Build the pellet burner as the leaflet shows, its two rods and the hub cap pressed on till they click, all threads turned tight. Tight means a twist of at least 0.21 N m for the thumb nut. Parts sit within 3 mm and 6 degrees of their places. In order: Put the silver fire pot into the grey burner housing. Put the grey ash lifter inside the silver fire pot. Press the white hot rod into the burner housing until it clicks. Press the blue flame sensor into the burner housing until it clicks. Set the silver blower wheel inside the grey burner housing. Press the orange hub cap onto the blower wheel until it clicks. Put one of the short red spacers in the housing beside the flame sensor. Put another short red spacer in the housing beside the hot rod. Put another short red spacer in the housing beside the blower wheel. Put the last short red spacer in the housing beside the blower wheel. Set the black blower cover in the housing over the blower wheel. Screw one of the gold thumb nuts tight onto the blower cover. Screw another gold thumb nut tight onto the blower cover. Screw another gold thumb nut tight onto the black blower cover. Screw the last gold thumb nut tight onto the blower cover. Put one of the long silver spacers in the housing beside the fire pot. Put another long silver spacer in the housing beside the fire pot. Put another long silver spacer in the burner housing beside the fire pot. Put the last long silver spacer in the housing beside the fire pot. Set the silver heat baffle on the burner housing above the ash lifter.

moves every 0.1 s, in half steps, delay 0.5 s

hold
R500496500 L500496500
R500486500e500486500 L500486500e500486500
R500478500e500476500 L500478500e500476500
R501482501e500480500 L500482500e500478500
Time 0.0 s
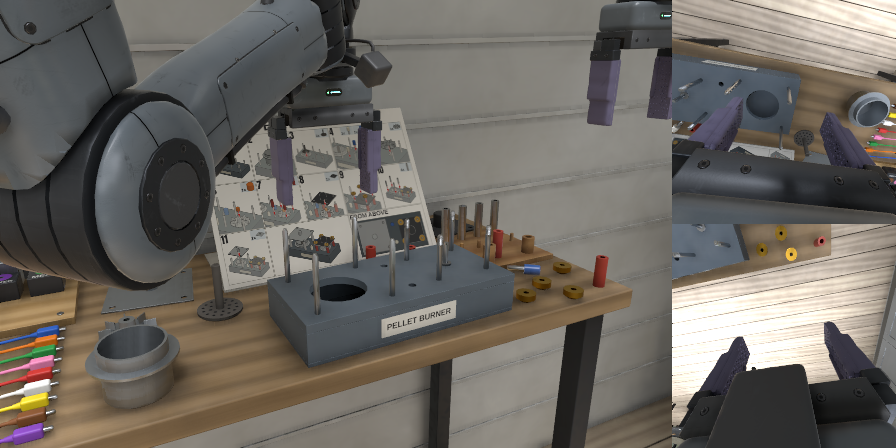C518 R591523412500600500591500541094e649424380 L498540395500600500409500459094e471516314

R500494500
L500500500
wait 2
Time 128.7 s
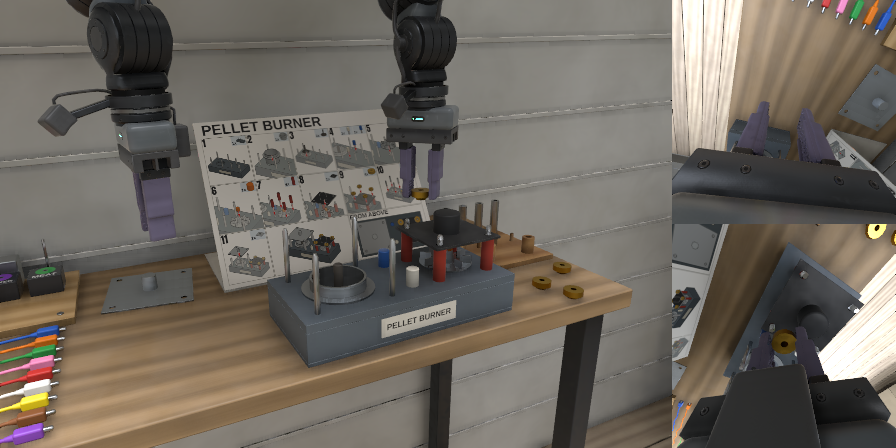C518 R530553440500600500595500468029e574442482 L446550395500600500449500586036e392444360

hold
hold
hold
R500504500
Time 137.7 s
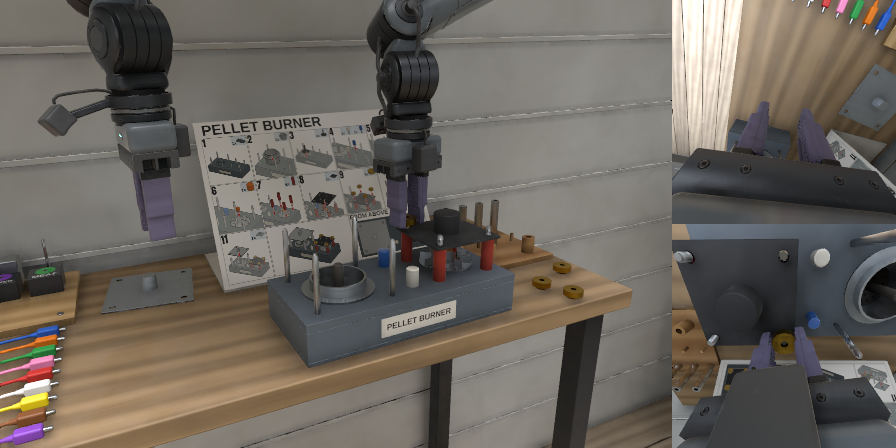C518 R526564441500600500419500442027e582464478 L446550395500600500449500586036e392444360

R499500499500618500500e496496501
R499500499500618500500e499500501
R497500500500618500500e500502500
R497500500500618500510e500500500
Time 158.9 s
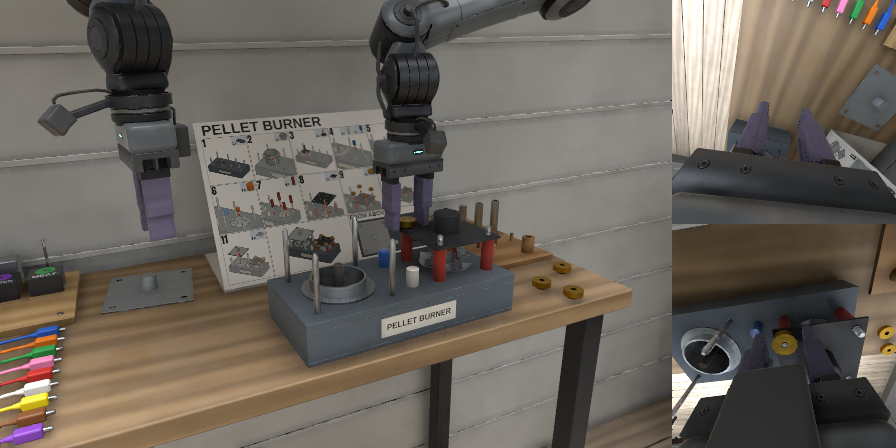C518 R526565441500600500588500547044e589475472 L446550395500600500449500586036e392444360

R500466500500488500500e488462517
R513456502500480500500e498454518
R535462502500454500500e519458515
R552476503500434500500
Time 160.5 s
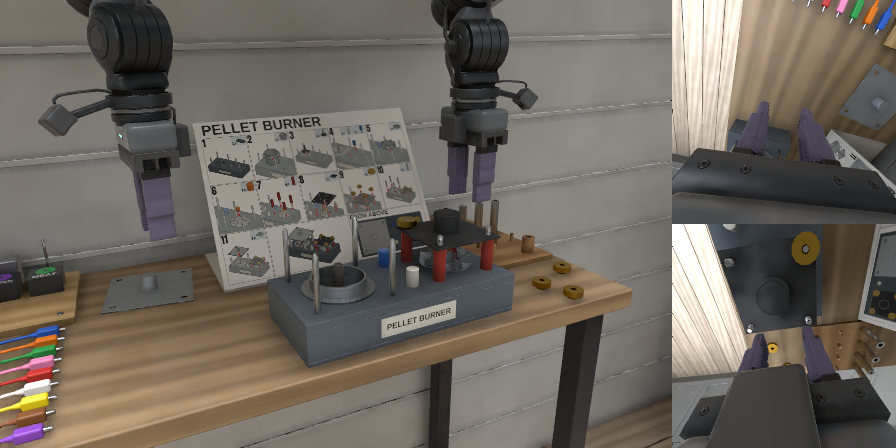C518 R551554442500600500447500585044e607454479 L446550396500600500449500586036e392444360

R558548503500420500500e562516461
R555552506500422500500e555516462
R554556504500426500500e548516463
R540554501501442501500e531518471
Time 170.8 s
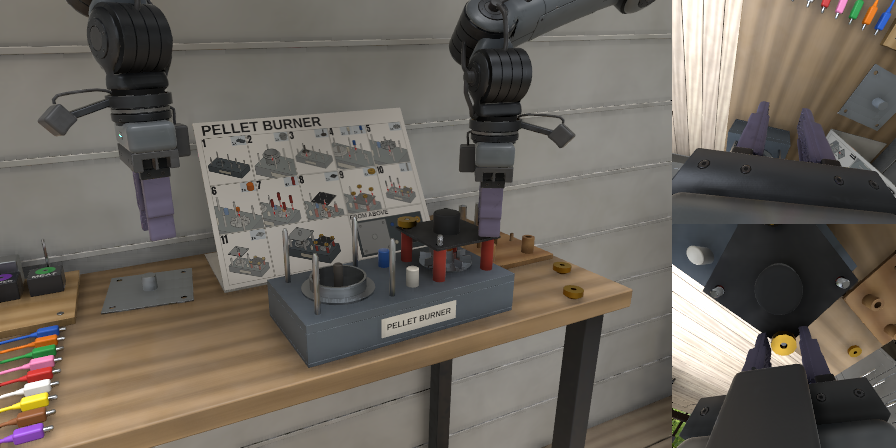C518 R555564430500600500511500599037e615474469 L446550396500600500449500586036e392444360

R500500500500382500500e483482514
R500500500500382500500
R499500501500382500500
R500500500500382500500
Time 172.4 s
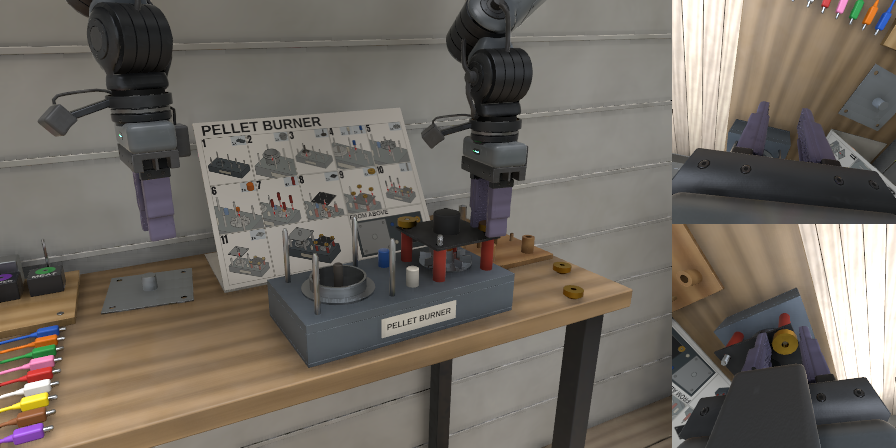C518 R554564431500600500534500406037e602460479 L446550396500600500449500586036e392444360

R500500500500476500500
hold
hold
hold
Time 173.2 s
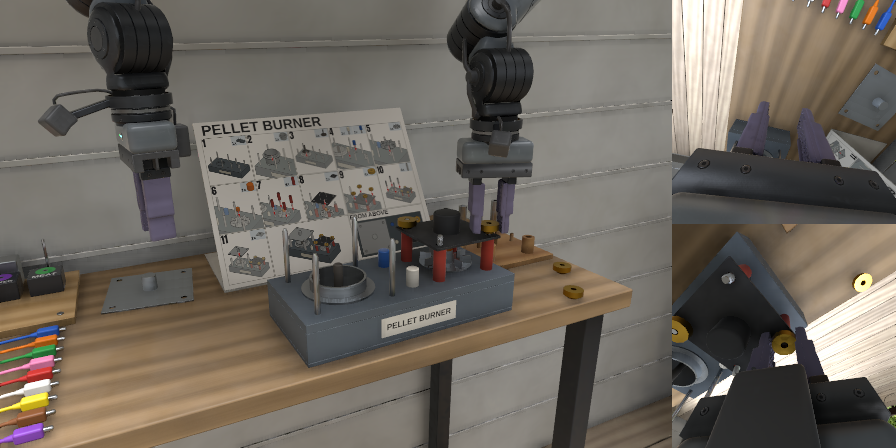C518 R555564430500600500600500498028e599457480 L446550395500600500449500586036e392444360

R497500500500618500500
R497500500500618500500
R497500500500618500500e516516491
R497500500500618500500
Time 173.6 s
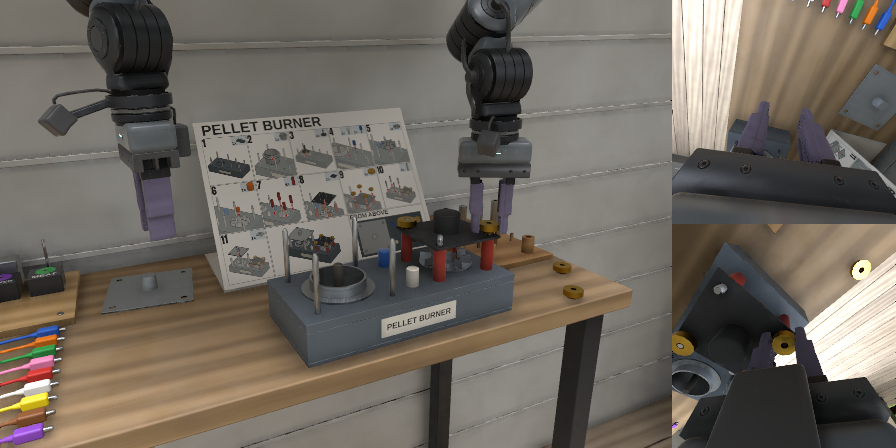C518 R555564430500600500596500472027e600458479 L446550396500600500449500586036e392444360

R497500500500618500500
R497500500500618500500
R497500500500618500500e513514490
R497500500501618501500
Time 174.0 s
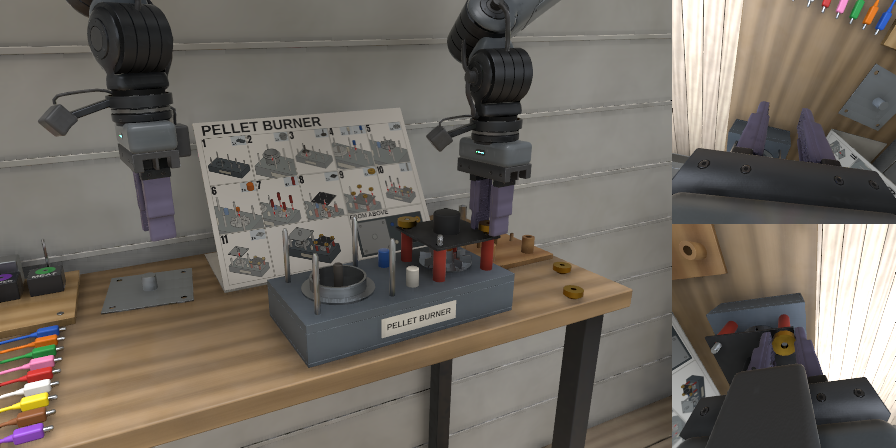C518 R555564430500600500538500408027e605463476 L446550395500600500449500586036e392444360

R499500501500618500500
R499500501500618500500
R499500501500618500500e509514489
R499500501500618500500
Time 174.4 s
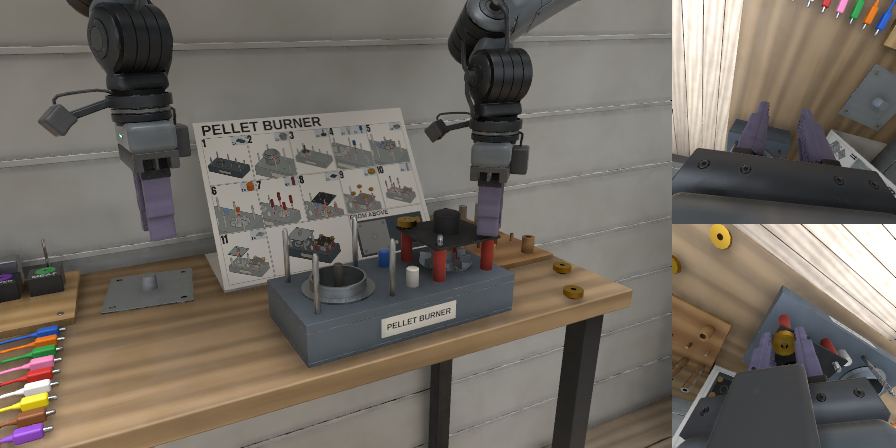C518 R555564430500600500451500413027e609467474 L446550395500600500449500586036e392444360

R499500501500618500500
R499500501500618500500
R499500501501618499500e504512493
R499500501500618500500
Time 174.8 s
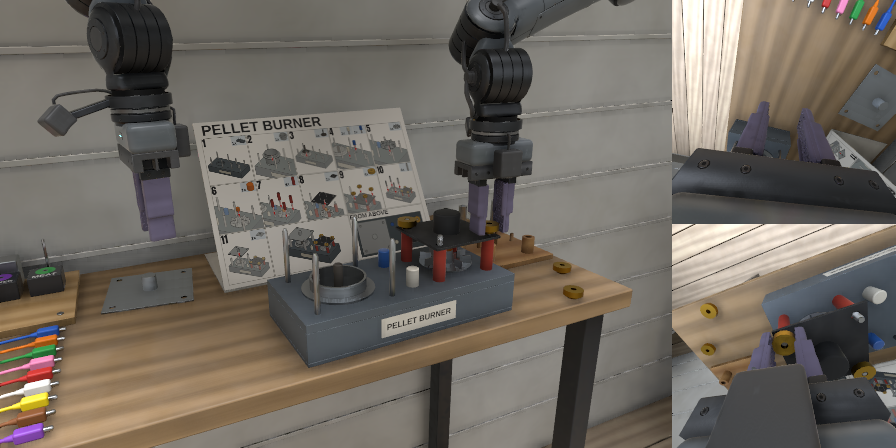C518 R555564430500600500401500483027e612471471 L446550395500600500449500586036e392444360

R499500501500618500500e499498501
R500500500500618500500
R500500500500618500510e503504497
R500500500500618500500e496496504
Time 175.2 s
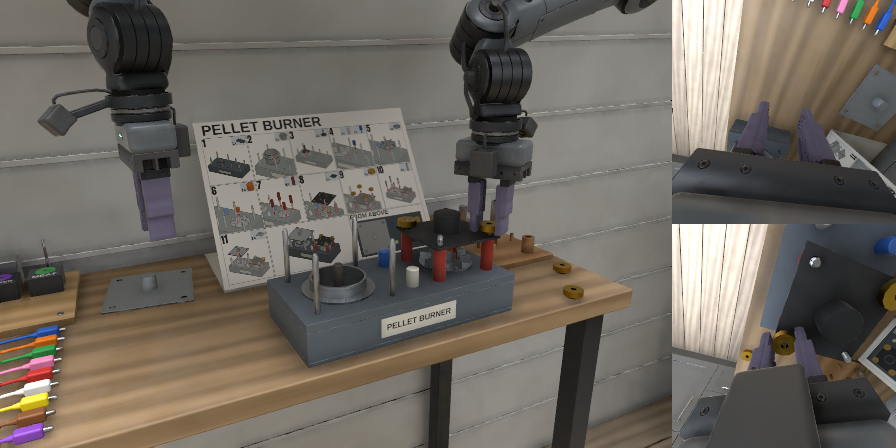C518 R555564430500600500419500558027e615474468 L446550395500600500449500586036e392444360

R500500500500602500500e496494507
R500500500500518500500
R500500500500430500500
R500500500500390500500e487484512
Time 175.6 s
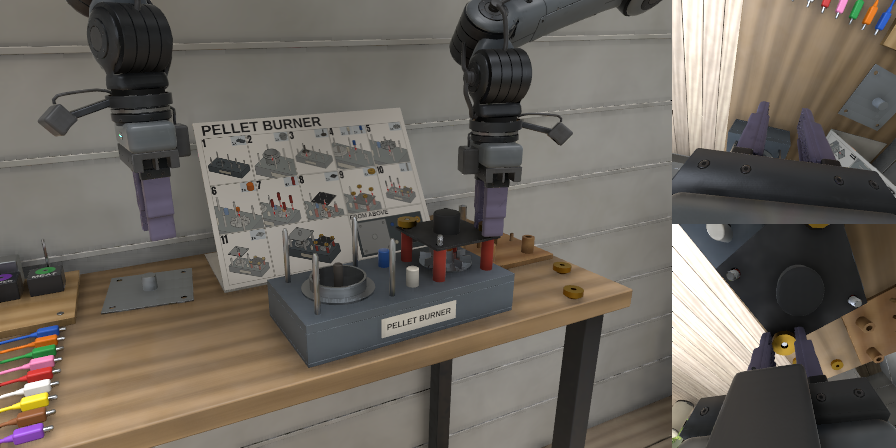C518 R555564430500600500506500600027e616475468 L446550395500600500449500586036e392444360

R500500500500382500500
R500500500500382500500
R501500499500382500500
R500500500500382500500e484482515
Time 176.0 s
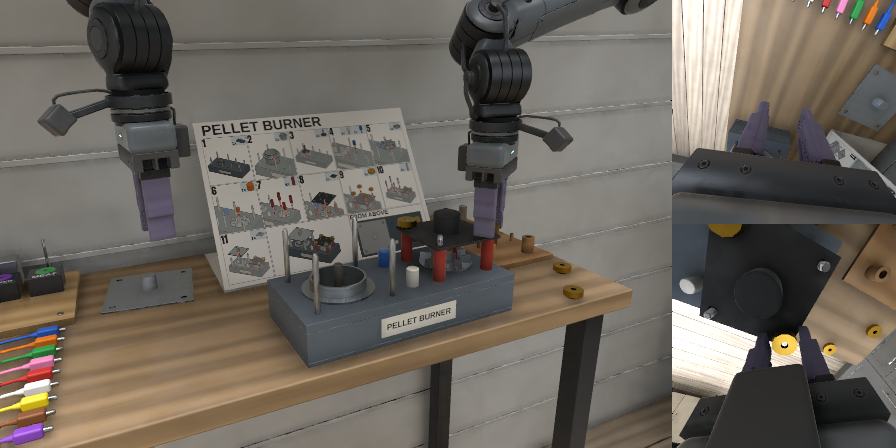C518 R555564430500600500542500591037e615474468 L446550395500600500449500586036e392444360

R500500500500382500500
R499500501500382500500e490492507
R500500500500382500500
R500500500500384500500
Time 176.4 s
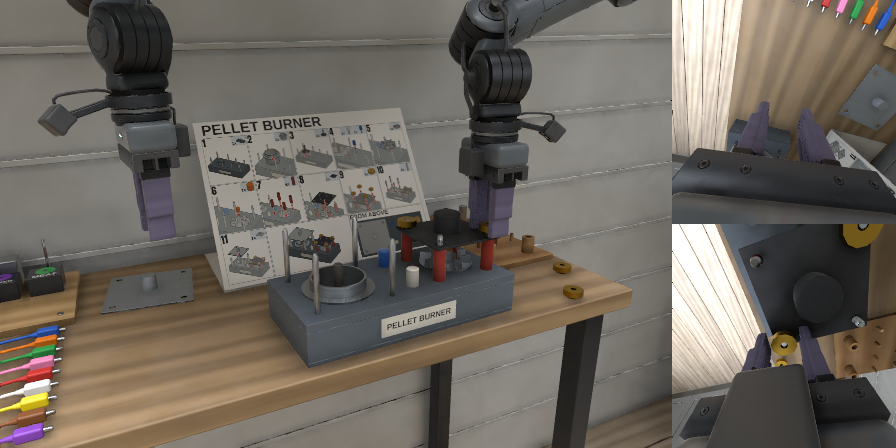C518 R555564430500600500456500590037e613471471 L446550395500600500449500586036e392444360

R500498500500382500500
R500500500500382500500e481480512
R500500500500382500500
R499500501500382500500
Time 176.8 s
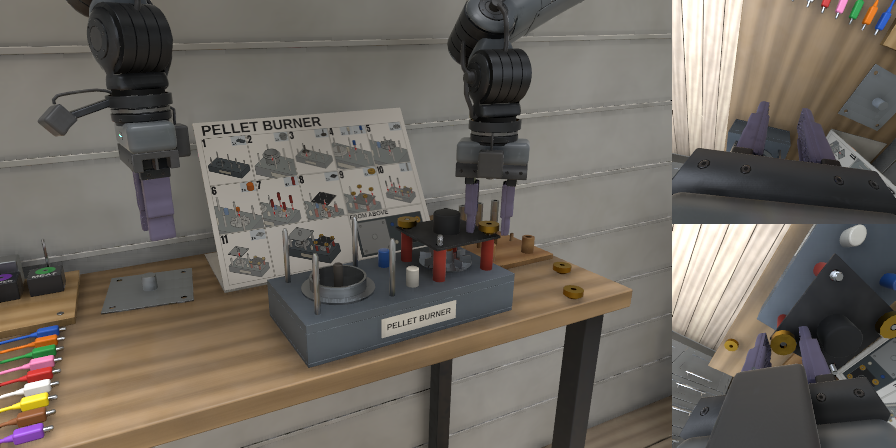C518 R555564430500600500402500522037e610468473 L446550395500600500449500586036e392444360

R500500500500384500500
R500500500500384500500e477478513
R500500500500382500500
R500500500500382500500e491490505
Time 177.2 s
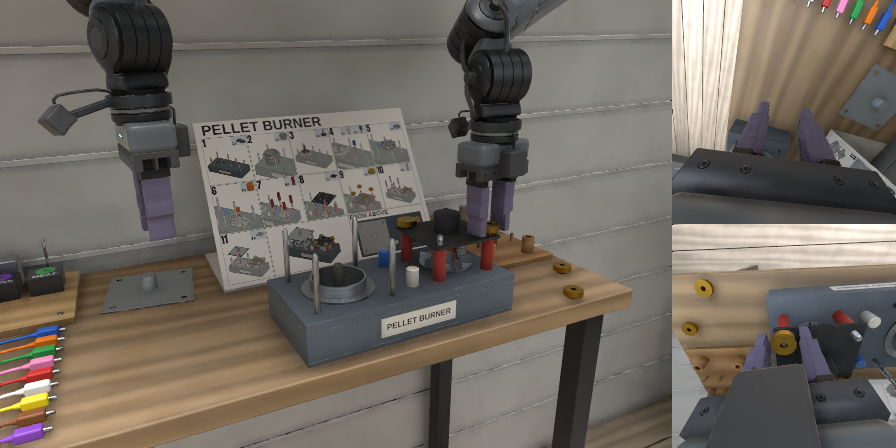C518 R555564430500600500416500446037e607465475 L446550395500600500449500586036e392444360

R501500499500382500500e511506498
R500500500500382500500
R500500500500382500482e506504497
R499500501500382500500
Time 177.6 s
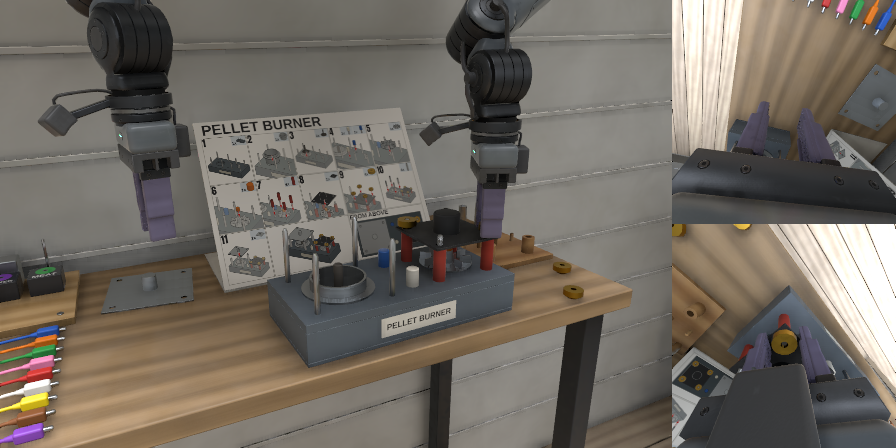C518 R555564431500600500500500400037e602461478 L446550395500600500449500586036e392444360

R503500500499390499500
R499500501500432500500
R499500501500476500500
hold
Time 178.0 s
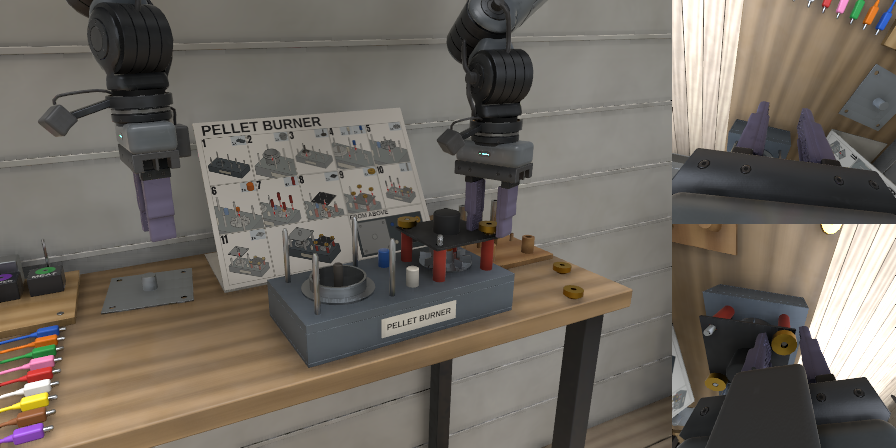C518 R555564430500600500571500430037e601460479 L446550395500600500449500586036e392444360

hold
hold
hold
R499500501500552500500
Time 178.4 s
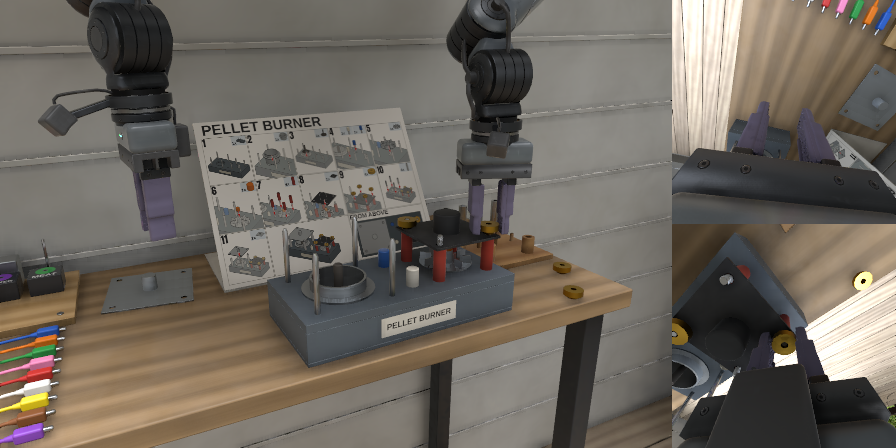C518 R555564430500600500600500497029e600459479 L446550395500600500449500586036e392444360

R499500501500602500500
R499500501500618500500
R499500501500616500500
R499500501500616500500
R499500501500618500500
R499500501500618500500e513514490
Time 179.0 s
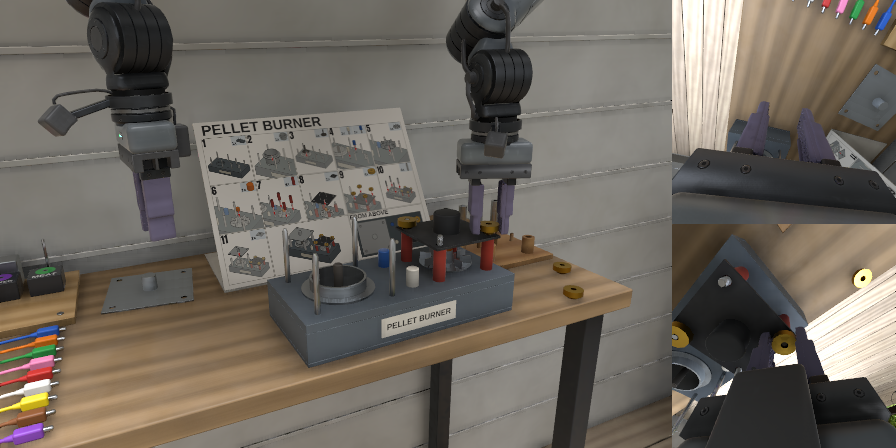C518 R555564430500600500598500483029e601459479 L446550395500600500449500586036e392444360

R499500501500618500500
R499500501500618500500
R499500501500618500500
R499500501500618500500
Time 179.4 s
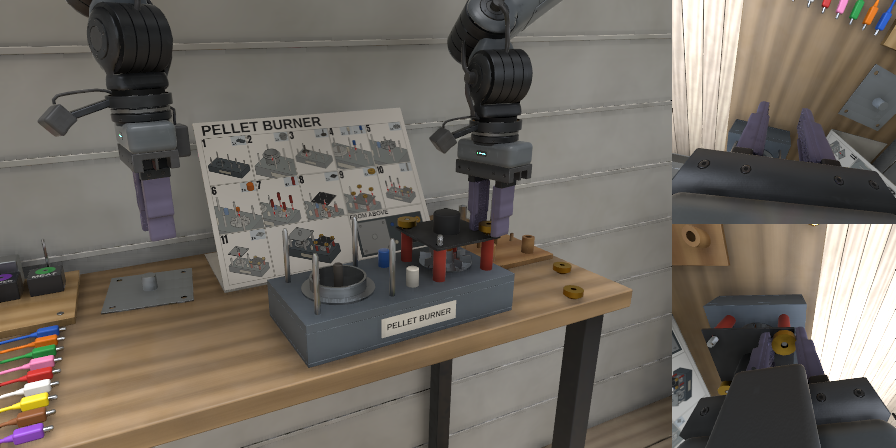C518 R555564430500600500548500412029e606464476 L446550395500600500449500586036e392444360

R499500501500618500500
R499500501500618500500e507512490
R499500501500618500500
R499500501500618500500
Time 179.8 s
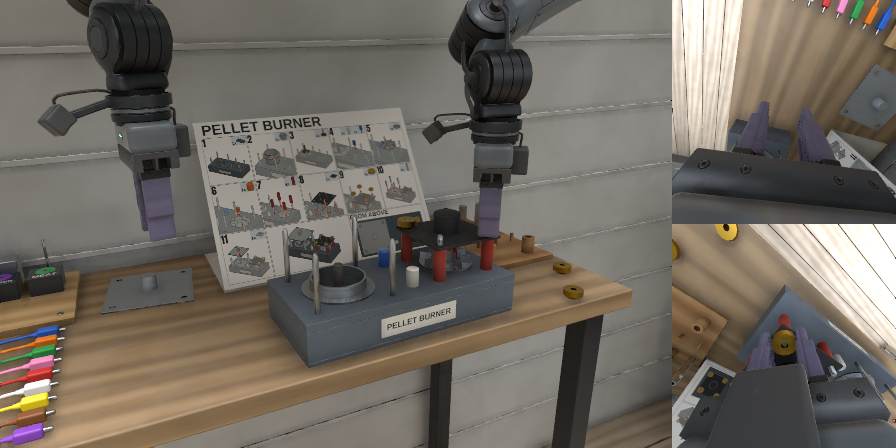C518 R555564430500600500461500408029e610468473 L446550395500600500449500586036e392444360

R499500501500618500500
R499500501500618500500
R499500501500618500500e506510492
R499500501500618500500e499502499
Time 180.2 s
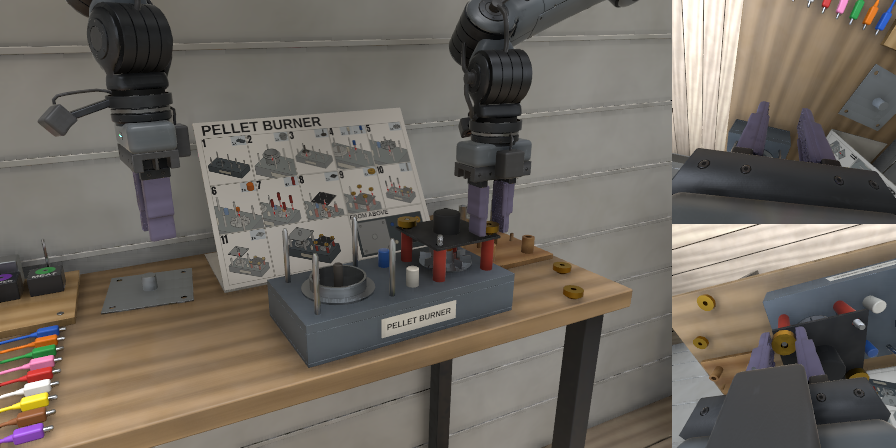C518 R555564430500600500404500473029e613471471 L446550395500600500449500586036e392444360

R499500501500616500500e496496504
R499500501500618500500
R499500501500618500510e502504496
R499500501500618500508e496494504
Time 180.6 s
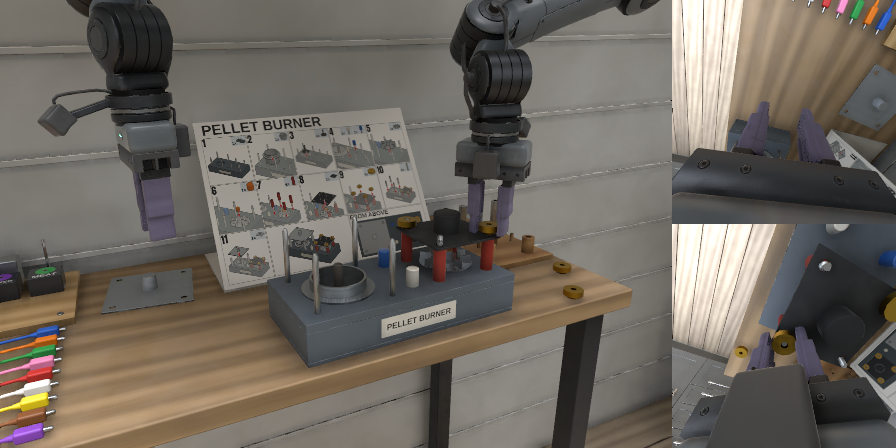C518 R555564430500600500413500549029e616475468 L446550395500600500449500586036e392444360

R499500501500602500500
R499500501500518500500
R500500497500428500500e491490511
R501500499500390500500
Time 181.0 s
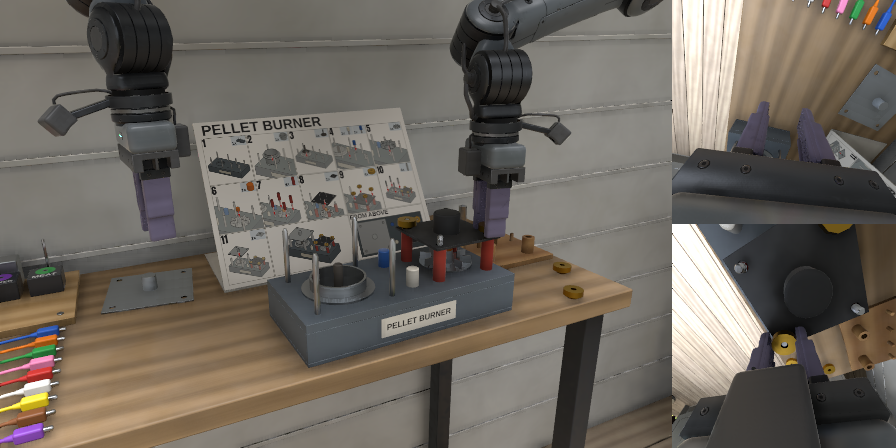C518 R555564430500600500483500599029e616475467 L446550395500600500449500586036e392444360

R500500500500384500500
R500500500500382500500e485484514
R499500499500382500500
R500498500500382500500
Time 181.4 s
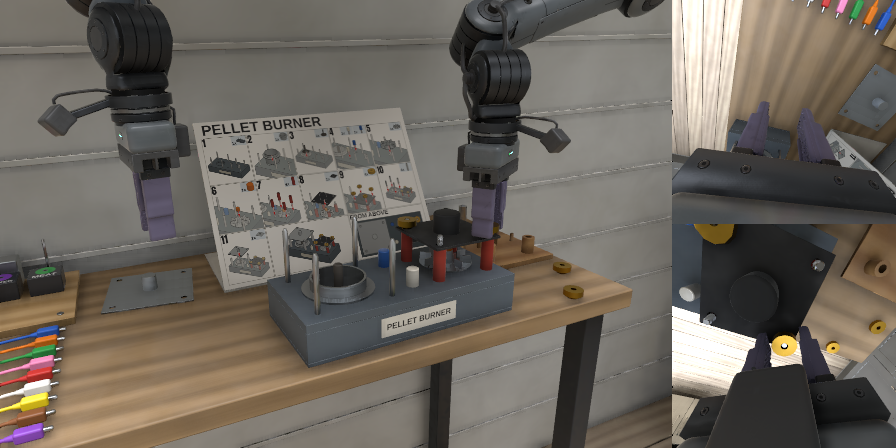C518 R555564431500600500550500587037e616475467 L446550395500600500449500586036e392444360

R501500499500382500500
R501500499500382500500
R500500500500382500500
R499500501500382500500
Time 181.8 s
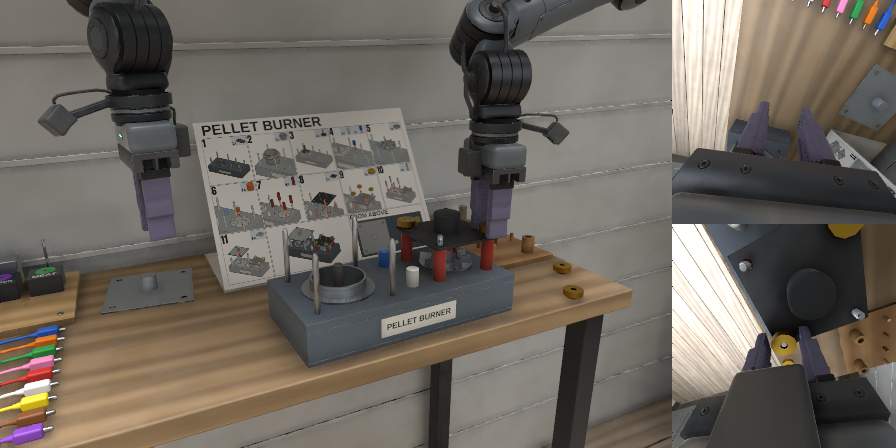C518 R555564430500600500467500594037e613472470 L446550395500600500449500586036e392444360

R499500501500384500500
R500500500500382500500
R501500499500382500500e480480514
R500500500500382500500
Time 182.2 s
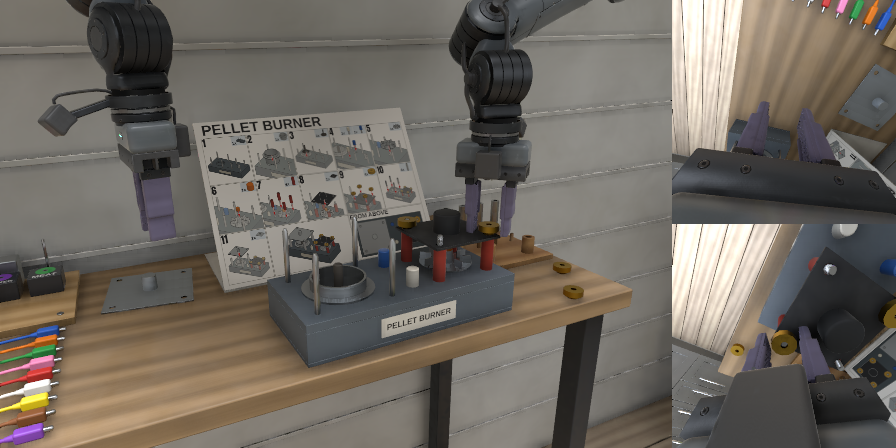C518 R555564430500600500405500533037e611469473 L446550395500600500449500586036e392444360

R499500501500382500500
R500500500500384500500
R500498500500382500500e478478512
R500500500500382500500
